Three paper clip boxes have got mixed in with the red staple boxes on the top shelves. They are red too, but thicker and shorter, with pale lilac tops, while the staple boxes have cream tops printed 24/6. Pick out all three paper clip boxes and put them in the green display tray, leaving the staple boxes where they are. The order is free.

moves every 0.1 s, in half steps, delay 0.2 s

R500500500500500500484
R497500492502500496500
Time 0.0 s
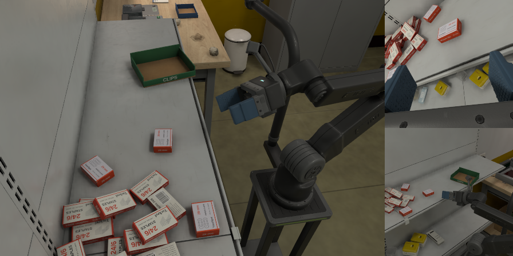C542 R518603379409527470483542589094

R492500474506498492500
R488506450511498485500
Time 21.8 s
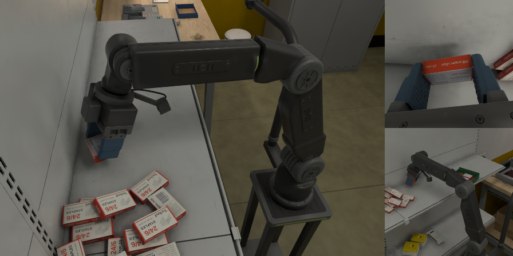C542 R456606360468593480553500415055

R518478603500506500500
R518482603500506500500
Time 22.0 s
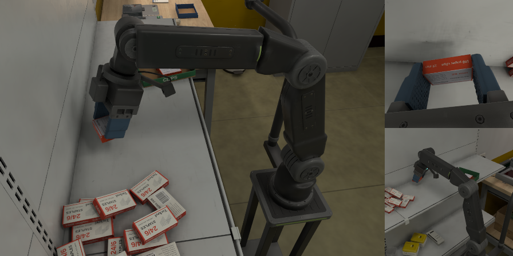C542 R459603370468593480552500414055

R518484603500506500500
R517488605503508499500
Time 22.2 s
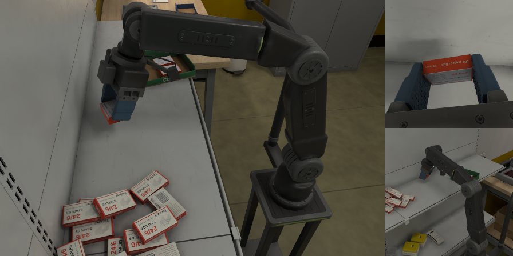C542 R460601381467593481550499413055

R519490606503508499500
R519494606500508500500
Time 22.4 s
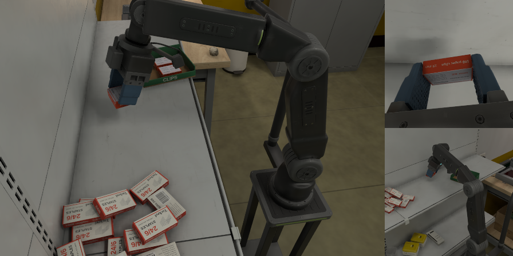C542 R462600392467593482547500412055

R517496605500506500500
R517502605500506500500
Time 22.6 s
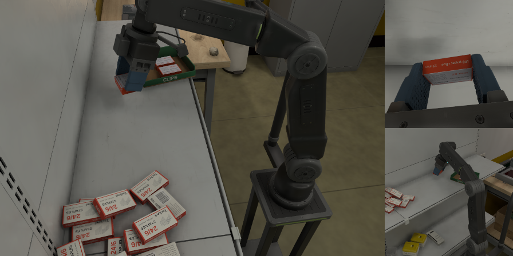C542 R464599403467593483545500411055

R518508603502506501500
R518518594502506501500
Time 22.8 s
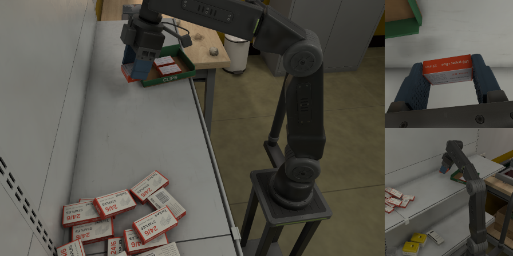C542 R466599414466593483543499410055

R515524582
R509528557500502500500
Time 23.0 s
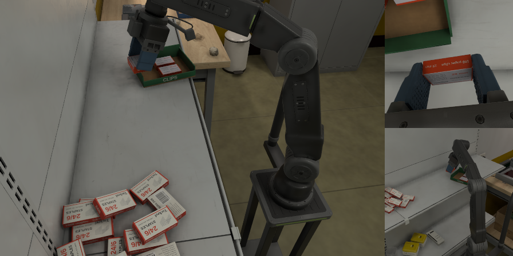C542 R468601425466593484541500409055

R505524531500502500500
R501514512
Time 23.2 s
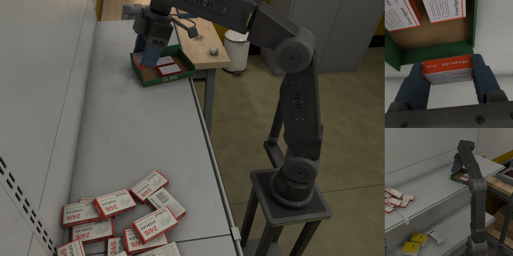C542 R469604431466593484541500409055

hold
R500500500
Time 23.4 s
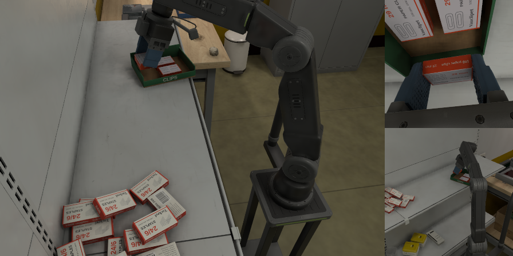C542 R469606433465593485540500409055

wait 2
R501510498
R500522496
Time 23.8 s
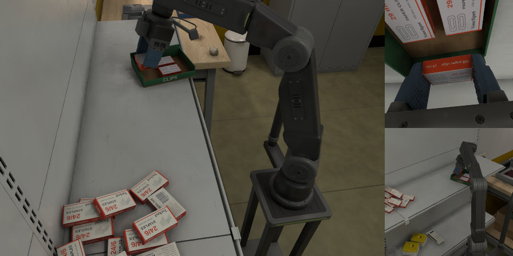C542 R469606433466593485540500408055

R499534497
R499538497
